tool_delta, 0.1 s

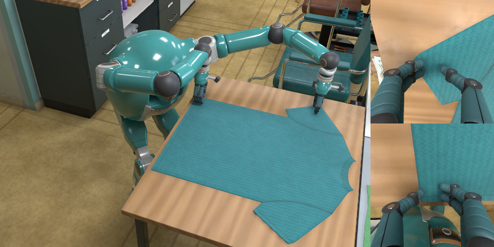R 77 1072 1467, 1 100 1, -34 1 -94, 30, tips 0 -24 145, 12 23 146, -12 23 147. L 577 1073 1399, 0 100 0, -34 0 -94, 30, tips 0 24 146, 12 -23 147, -12 -23 147. Base. Camera 1211, 0 64 77, 100 -1 0

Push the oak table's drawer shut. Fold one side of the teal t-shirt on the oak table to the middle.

R500500502t500500500i500500501m500500500 L500500503500500500501t500500500i500500500m500500500 B500500500
